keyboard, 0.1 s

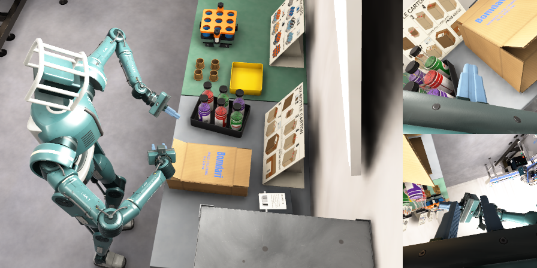R -216 1605 1098, -23 49 84, -97 -14 -18, 34. L -143 1643 1294, 82 40 -40, -57 64 -52, 0. Base. Camera 2703, -2 81 59, 100 2 0

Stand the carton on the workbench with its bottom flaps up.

R> d2 r1 w1 e6 j5
